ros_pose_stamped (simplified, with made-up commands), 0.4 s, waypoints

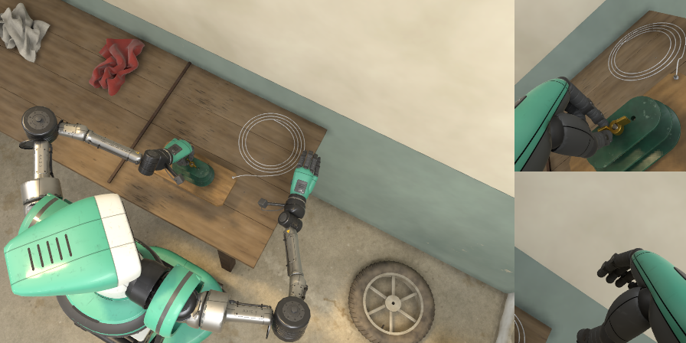R 620 -308 221, 75 15 -64, 63 12 77, 74, tips 15 2 124, 21 92 126, 4 91 125, -13 92 122, -28 92 108. L 456 49 175, 9 -8 -99, -98 16 -10, 0, tips 15 -38 125, 16 -55 126, 6 -43 68, -10 -41 60, -21 -40 54. Base. Camera 3 -422 1776, 31 14 -94, 49 -87 3
right_pose: {position: {x: 0.6199, y: -0.3081, z: 0.2213}, orientation: {x: 0.578, y: 0.698, z: 0.327, w: 0.267}}
right_gripper: {position: 0.0744}
right_thumb: {thumb_x: 0.0153, thumb_y: 0.0021, thumb_z: 0.1244}
right_index: {index_x: 0.0214, index_y: 0.0916, index_z: 0.1256}
right_middle: {middle_x: 0.0037, middle_y: 0.0915, middle_z: 0.1250}
right_ring: {ring_x: -0.0127, ring_y: 0.0921, ring_z: 0.1217}
right_little: {little_x: -0.0277, little_y: 0.0918, little_z: 0.1083}
left_pose: {position: {x: 0.4562, y: 0.0493, z: 0.1755}, orientation: {x: -0.646, y: 0.761, z: -0.060, w: 0.009}}
left_gripper: {position: 0.0000}
left_thumb: {thumb_x: 0.0148, thumb_y: -0.0375, thumb_z: 0.1249}
left_index: {index_x: 0.0161, index_y: -0.0555, index_z: 0.1264}
left_middle: {middle_x: 0.0064, middle_y: -0.0435, middle_z: 0.0678}
left_ring: {ring_x: -0.0096, ring_y: -0.0413, ring_z: 0.0597}
left_little: {little_x: -0.0212, little_y: -0.0402, little_z: 0.0541}
base: {forward: 0.0000, left: 0.0000, turn_left: 0.000}

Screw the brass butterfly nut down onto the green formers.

right_pose: {position: {x: 0.6202, y: -0.3080, z: 0.2214}, orientation: {x: 0.578, y: 0.698, z: 0.327, w: 0.267}}
right_thumb: {thumb_x: 0.0154, thumb_y: 0.0019, thumb_z: 0.1245}
right_index: {index_x: 0.0214, index_y: 0.0922, index_z: 0.1255}
right_little: {little_x: -0.0279, little_y: 0.0930, little_z: 0.1082}
left_pose: {position: {x: 0.4562, y: 0.0495, z: 0.1754}, orientation: {x: -0.646, y: 0.761, z: -0.060, w: 0.009}}
left_gripper: {position: 0.0098}
left_thumb: {thumb_x: 0.0147, thumb_y: -0.0284, thumb_z: 0.1248}
left_index: {index_x: 0.0149, index_y: -0.0647, index_z: 0.1254}
left_middle: {middle_x: 0.0064, middle_y: -0.0435, middle_z: 0.0698}
left_ring: {ring_x: -0.0097, ring_y: -0.0413, ring_z: 0.0617}
left_little: {little_x: -0.0212, little_y: -0.0402, little_z: 0.0571}
base: {forward: 0.0000, left: -0.0001, turn_left: 0.000}
